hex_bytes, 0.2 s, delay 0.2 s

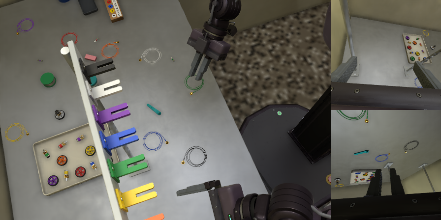R 31 864 483, -38 72 -58, 73 -15 -67, 15. L 3 705 54, -79 61 -5, -21 -19 96, 110. Camera 1020, -6 92 39, 100 7 0

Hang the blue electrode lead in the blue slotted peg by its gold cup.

7E38698B48F683F995DD073C8057BD84E78A813000
